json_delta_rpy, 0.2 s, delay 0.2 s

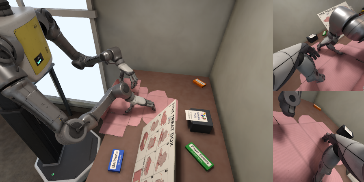R 622 -61 779, -1 0 -100, 100 6 -1, 104, tips 6 -38 116, 25 142 113, 9 138 116, -12 143 109. L 551 82 887, -2 -27 -96, -81 57 -14, 68, tips 12 -12 134, 25 -96 136, 6 -95 135, -11 -95 131. Base. Camera 553 -761 1551, 5 76 -65, 100 -8 -1

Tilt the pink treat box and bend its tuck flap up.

{"right": {"position": {"x": -5.4, "y": 0.3, "z": 12.2}, "thumb": {"thumb_x": 0.3, "thumb_y": 7.1, "thumb_z": 6.0}, "index": {"index_x": 0.0, "index_y": -6.9, "index_z": 5.4}, "middle": {"middle_x": -0.2, "middle_y": -6.9, "middle_z": 5.8}, "ring": {"ring_x": 0.0, "ring_y": -7.6, "ring_z": 5.7}}, "left": {"position": {"x": 15.6, "y": 4.8, "z": 12.8}, "rotation": {"roll": 0.8, "pitch": -0.3, "yaw": 1.9}, "grip": 0.67, "index": {"index_x": 0.0, "index_y": 0.9, "index_z": 0.0}}}
